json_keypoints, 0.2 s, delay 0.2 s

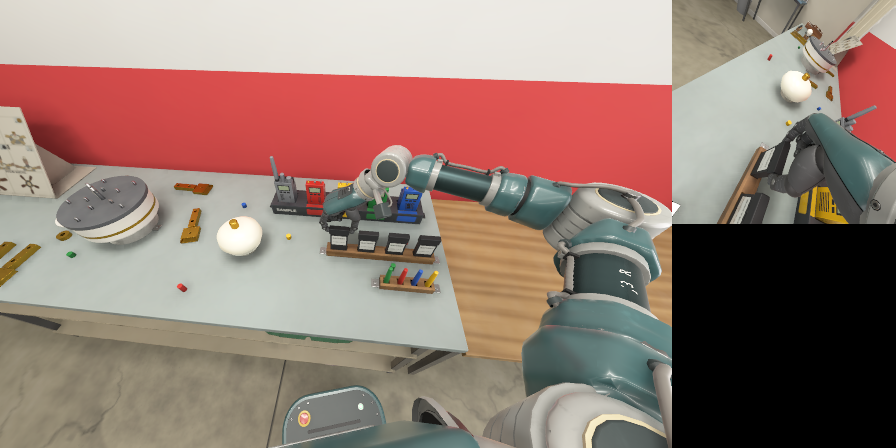R 494 -82 912, 0 0 -100, 25 97 0, 32, tips 15 14 124, 15 77 125, 7 44 67, -10 40 59, -21 40 53. Base. Head -9 50. Camera 130 -16 1377, 63 -10 -77, -16 -99 0
{"arm": {"points": [493.8, -81.6, 1032.3, 487.3, -106.8, 912.4, 500.3, -56.9, 912.3], "thumb": [15.0, 13.9, 124.4], "index": [14.8, 76.9, 125.1], "middle": [6.8, 44.0, 66.9], "ring": [-9.7, 40.0, 58.9], "little": [-21.4, 40.1, 53.4]}, "base": [0.0, 0.0, 0.000], "head": [-0.161, 0.874]}

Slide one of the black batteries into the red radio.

{"arm": {"points": [523.9, -74.9, 1095.9, 518.9, -92.7, 975.9, 528.5, -57.3, 975.8], "thumb": [16.2, 36.8, 120.4], "index": [17.3, 54.7, 120.5], "middle": [6.8, 44.0, 63.4], "ring": [-10.2, 41.4, 56.5], "little": [-21.4, 41.3, 51.0]}}
